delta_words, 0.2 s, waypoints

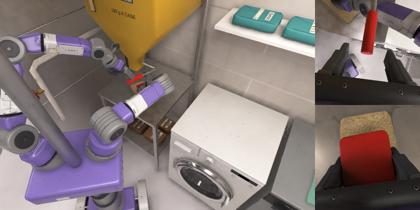R -127 994 1029, -31 75 59, 88 -1 48, 84. L -178 645 770, 39 89 25, 83 -22 -51, 70. Camera 1037, -2 75 66, 100 2 0

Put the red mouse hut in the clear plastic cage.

R left 1 down 22 away 3 tipnear 1 close 10 L down 1 away 1 tipaway 0
